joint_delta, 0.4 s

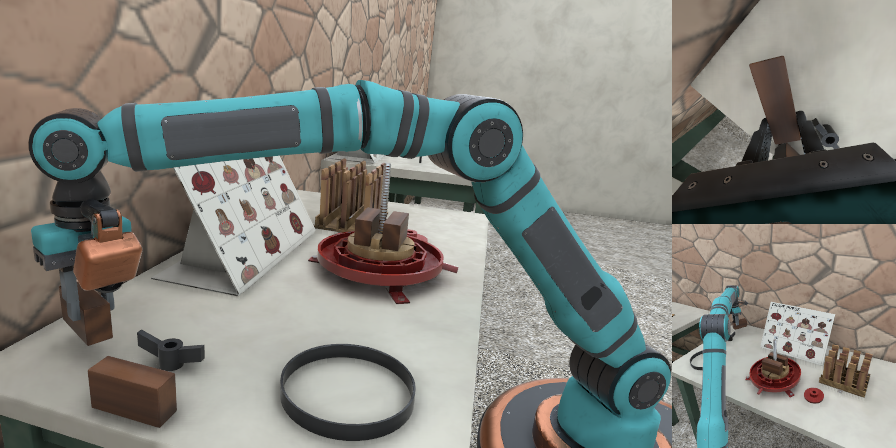R joints -26 36 60 0 83 -121, 908 412 83, 0 0 -100, -54 -84 0, 34. Base. Camera 465 961 418, 18 -94 -30, -98 -20 5

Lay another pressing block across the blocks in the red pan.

R534381622500497858466 B500500500
